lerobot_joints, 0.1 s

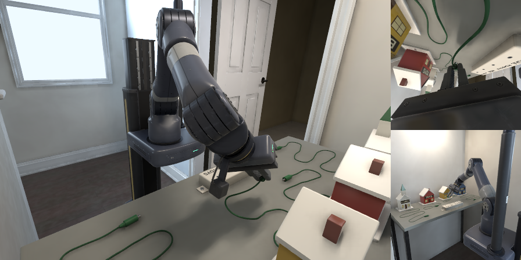R joints 24 53 59 43 88 27, 595 -69 74, 5 72 -70, -86 -32 -39, 11. Torso joints 387. Base. Camera 797 -436 309, -73 61 -33, 63 77 3
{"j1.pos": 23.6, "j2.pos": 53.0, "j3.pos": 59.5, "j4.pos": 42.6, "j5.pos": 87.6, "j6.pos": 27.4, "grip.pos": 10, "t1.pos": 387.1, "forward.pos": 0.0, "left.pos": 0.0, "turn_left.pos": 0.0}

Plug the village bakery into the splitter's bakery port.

{"j1.pos": 20.7, "j2.pos": 48.2, "j3.pos": 64.3, "j4.pos": 43.6, "j5.pos": 79.5, "j6.pos": 12.5, "grip.pos": 0, "t1.pos": 387.1, "forward.pos": -0.1, "left.pos": 0.1, "turn_left.pos": 0.0}
